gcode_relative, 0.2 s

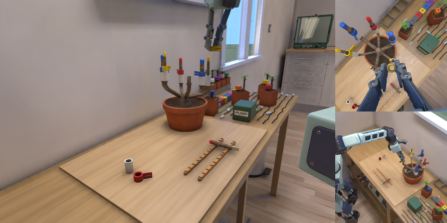R 592 -54 351, 37 -4 -93, -10 -100 0, 21. Camera -50 416 376, 86 -38 -33, -42 -91 -4

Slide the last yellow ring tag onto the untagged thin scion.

G91 G1 X16.7 Y-2.6 Z-6.5 A0.0 B0.0 C0.0 S17.8
